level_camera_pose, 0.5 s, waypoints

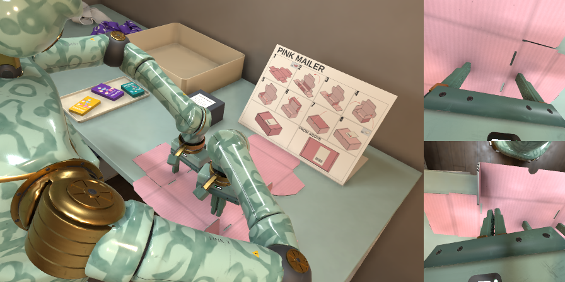R 82 681 580, -1 100 2, -91 -2 42, 4. L 6 718 719, 0 100 0, -73 0 68, 100. Base. Camera 733, 6 62 78, 99 -10 0
R521670395499600502409498542004 L501679430500600500427500568100 B500500500

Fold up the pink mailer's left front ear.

R521671399496599509400496507029 L483672430500600500428500569048
